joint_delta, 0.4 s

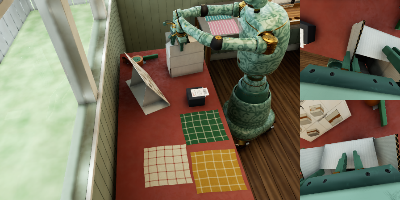R joints 94 20 -68 69 109 -107 73, 644 -97 244, 26 20 -94, 16 -97 -16, 20. L joints 106 2 -83 53 133 -121 102, 588 12 252, 1 -4 -100, 16 -99 4, 3. Torso joints 294. Base. Camera 744 1640 1353, 6 -72 -70, -99 3 -11

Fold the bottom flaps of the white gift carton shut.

R504491498480513488494501 L501502500506496502502497 B500500500
